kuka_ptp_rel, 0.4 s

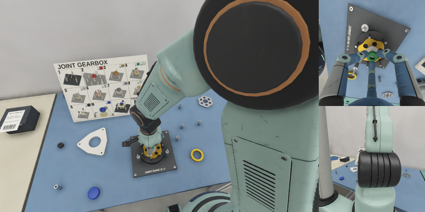R joints -31 18 131 -7 26 49, 297 186 87, 0 -1 -100, 98 -20 0, 23, tips 0 -18 146, 18 10 146, -17 10 147. Torso joints 306. Base. Camera 43 197 700, 59 -11 -80, -18 -98 0

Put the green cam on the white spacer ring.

PTP_REL {A1 0.05, A2 1.13, A3 0.15, A4 -0.34, A5 -1.28, A6 -0.03}
GRIP(8.2)
